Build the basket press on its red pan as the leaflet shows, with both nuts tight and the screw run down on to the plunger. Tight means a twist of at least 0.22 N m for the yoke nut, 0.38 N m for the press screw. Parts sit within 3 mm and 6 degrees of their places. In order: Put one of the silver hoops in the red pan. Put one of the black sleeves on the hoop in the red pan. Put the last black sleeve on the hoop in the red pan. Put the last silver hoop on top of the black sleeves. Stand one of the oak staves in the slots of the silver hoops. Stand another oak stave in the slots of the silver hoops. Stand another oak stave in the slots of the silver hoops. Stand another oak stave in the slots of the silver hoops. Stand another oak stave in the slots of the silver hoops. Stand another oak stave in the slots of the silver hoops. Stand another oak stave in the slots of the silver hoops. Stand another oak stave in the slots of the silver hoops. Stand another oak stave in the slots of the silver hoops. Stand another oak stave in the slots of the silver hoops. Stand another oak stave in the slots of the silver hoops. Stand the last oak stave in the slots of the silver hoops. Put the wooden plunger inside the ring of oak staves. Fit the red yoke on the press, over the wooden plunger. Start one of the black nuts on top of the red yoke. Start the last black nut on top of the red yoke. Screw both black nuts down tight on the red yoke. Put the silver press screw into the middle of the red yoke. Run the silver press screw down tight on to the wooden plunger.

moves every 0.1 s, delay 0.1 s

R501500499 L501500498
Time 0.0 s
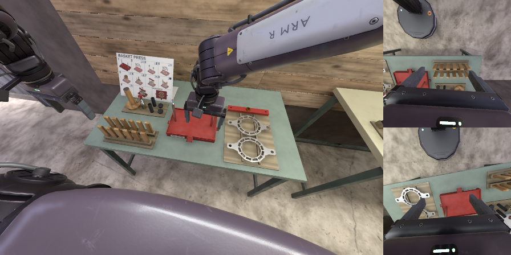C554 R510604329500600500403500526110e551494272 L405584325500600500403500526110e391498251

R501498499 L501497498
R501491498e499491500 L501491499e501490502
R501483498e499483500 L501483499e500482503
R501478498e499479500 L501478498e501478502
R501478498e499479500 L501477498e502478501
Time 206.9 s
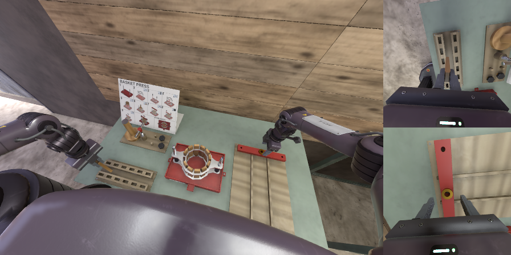C554 R603678339500600500474500403066e602568276 L397650307500600501549500587011e370550245

L552489500500516500500
L552489499500516500500
L553489499500517500500
L553490499500517500500
L552490499500516500500
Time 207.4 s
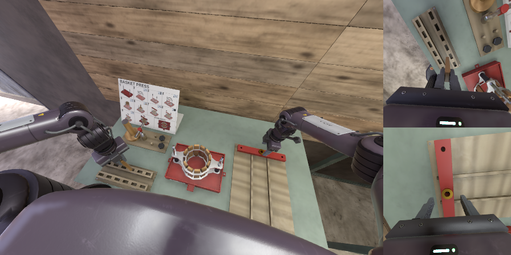C554 R603678339500600500474500403066e602568276 L426643307499600501574500567011e371551264

L552489500500516499500
L552489500499517499500e529497560
L552489501500517500500e537493562
L552489503500516500500e545486557
L552490506500517500500e550475552
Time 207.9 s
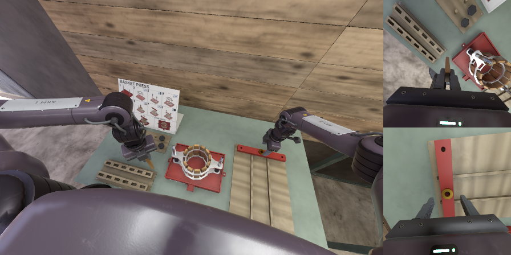C554 R603678339500600500474500403066e602568276 L454637308500600500592500540011e385550295

L550489509500517500500e553467543
L547490514500516500500e551465532
L543491517500515499500e546475522
L535495516500513499500
L527500512500510499500
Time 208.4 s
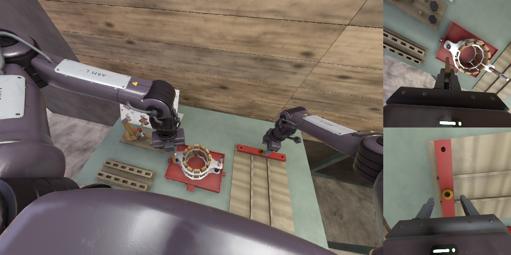C554 R603678338500600500474500403066e602568275 L480631314499600500599501510011e412535316

L516505507500506500500
L506507503
L501505500
hold
hold
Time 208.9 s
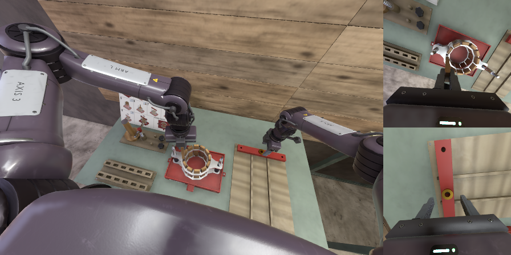C554 R603678338500600500474500403066e602568275 L489632318499600500600501500011e421535320

hold
hold
L498501499
hold
hold
hold
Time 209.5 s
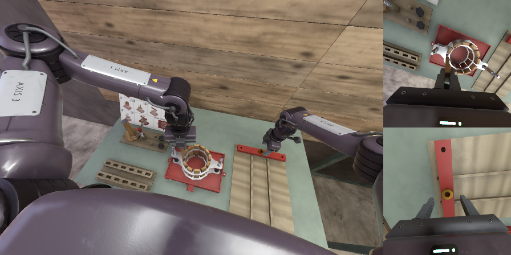C554 R603678338500600500474500403066e602568275 L488633318500600500600500501011e421535320

L499501499500501500500
hold
hold
L499505500499500499500
L499511501
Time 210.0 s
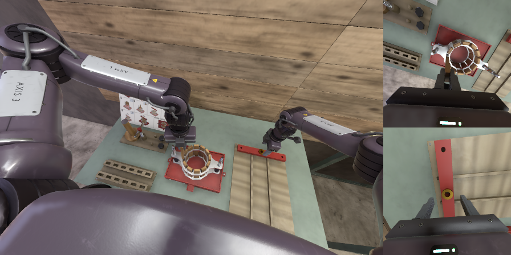C554 R603678338500600500474500403066e602568275 L488633318500600500600500500011e421535320

L499518501499500499500
L500523500
L500523500
L500521499
L499525499
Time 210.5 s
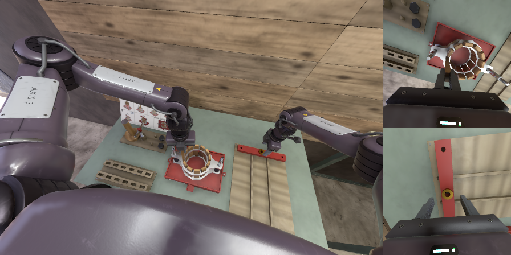C554 R603678338500600500474500403066e602568275 L488643319501600498600499500011e422541321

L499530498e509512504
L500533499
L500534499
L499529499
L499521500
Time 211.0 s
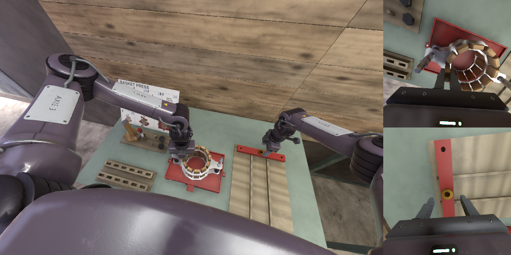C554 R603679338500600500474500403066e601569275 L488662319500600498600500500011e426551323

L500515499
L500510499
L499505499
hold
L500501499
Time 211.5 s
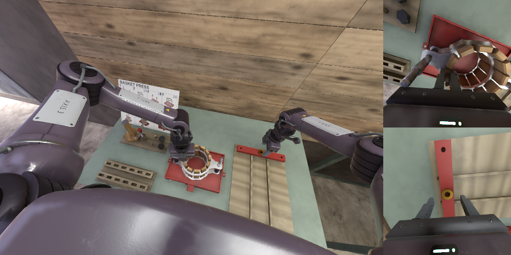C554 R603679338500600500474500403066e601569275 L488667319501600498600499500011e427555323

hold
L500500499500500500540
L500500499500500500540
L499500499500501500540
L499500499500501499540
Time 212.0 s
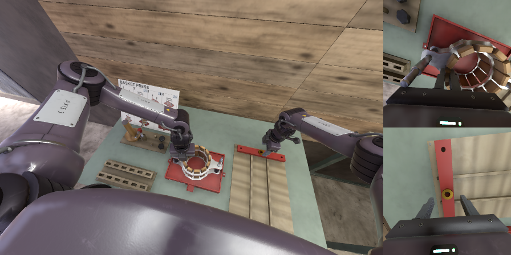C554 R603679338500600500474500403066e601569275 L488667319500600498600500500018e428555323

L499501499500500499533
hold
hold
hold
L500499499
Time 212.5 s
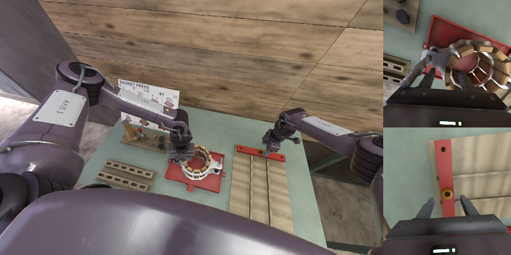C554 R603679338500600500474500403066e601569275 L488667319501600498600499499058e427555323

L500494499
L499487499
L499476499
L500465499
L500458499
